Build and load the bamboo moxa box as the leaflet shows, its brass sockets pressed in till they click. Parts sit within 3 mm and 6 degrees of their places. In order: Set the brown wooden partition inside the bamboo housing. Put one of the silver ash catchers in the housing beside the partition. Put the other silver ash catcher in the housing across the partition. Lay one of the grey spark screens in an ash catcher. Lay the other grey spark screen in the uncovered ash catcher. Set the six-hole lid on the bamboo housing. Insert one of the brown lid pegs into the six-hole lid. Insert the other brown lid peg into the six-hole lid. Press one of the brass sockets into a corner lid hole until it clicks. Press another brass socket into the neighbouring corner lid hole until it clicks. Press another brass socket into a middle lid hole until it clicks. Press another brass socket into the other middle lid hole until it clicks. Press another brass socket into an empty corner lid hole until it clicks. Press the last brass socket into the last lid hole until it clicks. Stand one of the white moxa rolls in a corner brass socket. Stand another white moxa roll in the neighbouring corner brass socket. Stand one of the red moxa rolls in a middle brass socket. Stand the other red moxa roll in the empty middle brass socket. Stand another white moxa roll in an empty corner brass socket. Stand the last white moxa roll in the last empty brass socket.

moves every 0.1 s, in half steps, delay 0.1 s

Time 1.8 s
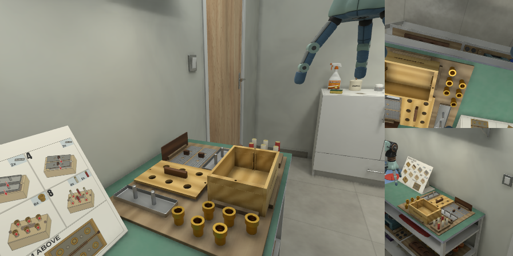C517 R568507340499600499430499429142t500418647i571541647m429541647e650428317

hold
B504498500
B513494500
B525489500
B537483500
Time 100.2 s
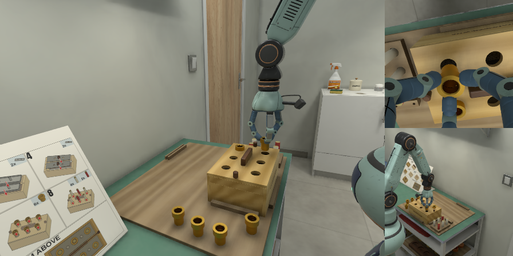C517 R555559404499600499407499463024t500482645i519511645m483511646e597424384

hold
hold
R501506502
R504512502500500503500
R501516502
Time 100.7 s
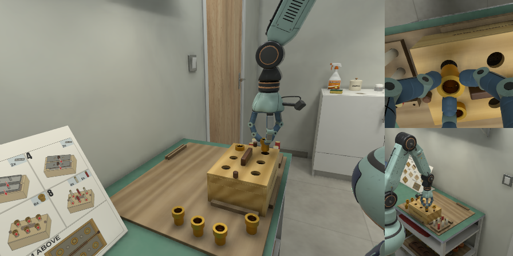C517 R555560405499600499407499463024t500482645i519511645m483511646e596424385

R500518500498500501500
R500520500
R500520500
R500520500
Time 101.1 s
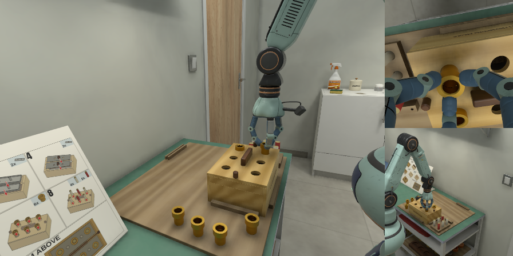C517 R555564405498600499407498463024t500482645i519511645m483511646e593426387

R500518500
R500512500
hold
hold
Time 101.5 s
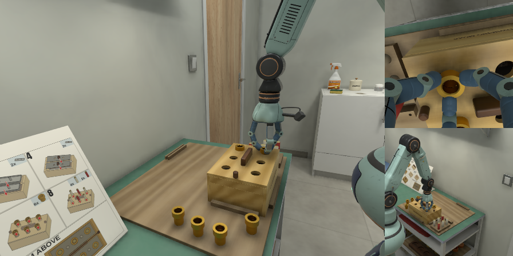C517 R555568405498600499407498463024t500482645i519511645m483511646e591428388

hold
R500506500t500534476i458476461m541475460
R500512500t500536474i457475458m542474457
R500518500m543474456
R500526500m542474457
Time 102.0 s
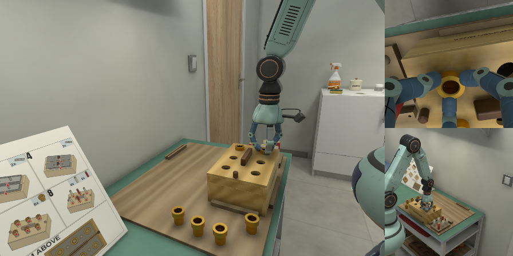C517 R555569405498600499407498463023t500482645i518511645m483511645e590428389

R500530500t500536473i458475460m543475458
R500534500
hold
hold
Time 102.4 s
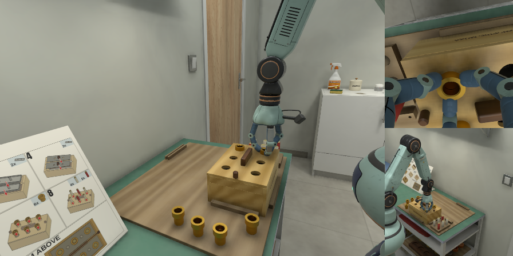C517 R555569405498600499407497463023t500483644i518511644m483511645e589428389

R499522498t500534477i459476464m541475462
R499510498t500531480i462477469m538476467
R500498500t500529483i464479473m536478471
R500490500t500527485i467481477m533480475
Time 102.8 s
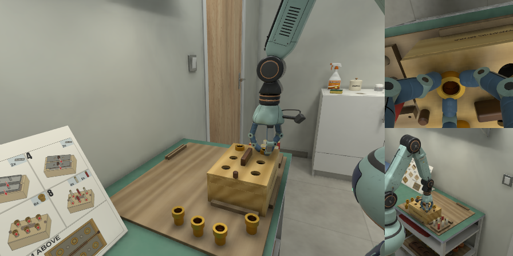C517 R555569405498600499407498463023t500482645i519511645m483511645e590428389

R500490500t500524487i470483480m530482479
hold
hold
hold
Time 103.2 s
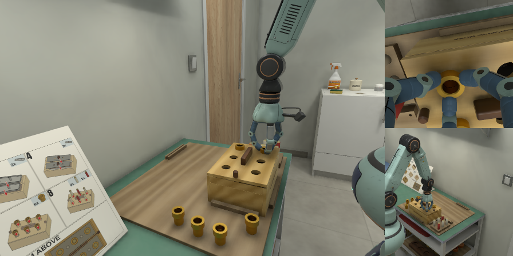C517 R555568405498600499407498463024t500482645i519511645m483511646e591427388

R500504500t500513494i484491492m517490491
R500508500t500501500i499500500m501500500
R500506500t500498500i502501500m498501500
Rt500496500i503502500m497502500
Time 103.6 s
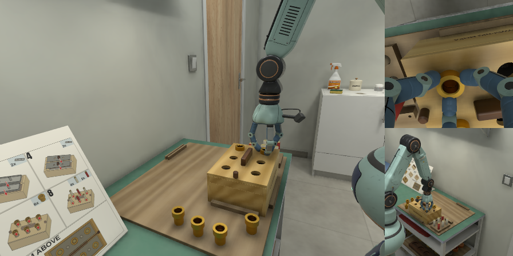C517 R555568405498600499407498463028t500480646i521512646m481512646e590428389

Rt500489500i508505500m491505500
R500500500t500486500i511507500m488506500
R500488500t500490500i507504500m491504500
R500476500m496502500
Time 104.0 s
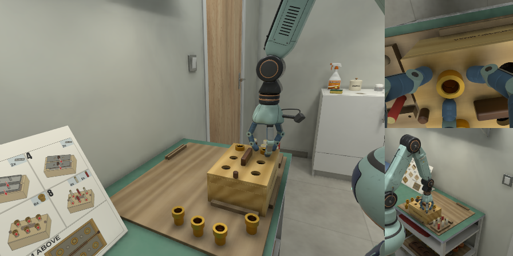C517 R555568405498600499407498463051t500467646i530517646m471517646e591427388

R500462497t500499501i500500501
R497454490500504500500
R485458468500512500500
R476472443499520498500
